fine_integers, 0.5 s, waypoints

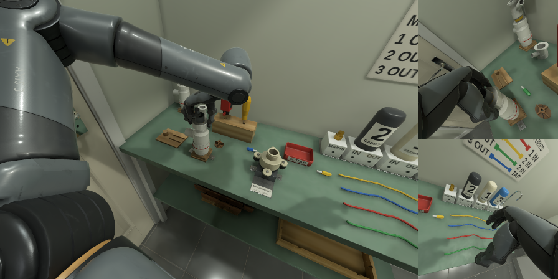R 480 -267 233, 0 0 -100, 87 -49 0, 74, tips 17 1 123, 28 92 125, 6 92 124, -13 40 67. L 507 291 165, -2 2 -100, 6 -100 -2, 48, tips 17 -14 124, 26 -78 125, 6 -78 125, -13 -42 56. Base. Camera 124 41 483, 65 37 -66, 49 -87 0
48026,-26678,23292,-27076,-15843,0,7380,1653,142,12321,2769,9185,12463,560,9159,12439,-1311,4031,6659,50747,29073,16479,-31181,-971,356,4822,1680,-1369,12355,2642,-7849,12492,560,-7832,12480,-1348,-4199,5648,0,0,0

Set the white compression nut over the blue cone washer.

48034,-26664,23280,-27075,-15842,3,7373,1665,150,12324,2790,9196,12456,560,9099,12440,-1320,4024,6608,50752,29081,16077,-31187,-962,348,3323,1826,-3359,12062,2550,-6777,12356,560,-6794,12260,-1330,-4164,5718,4,-1,0
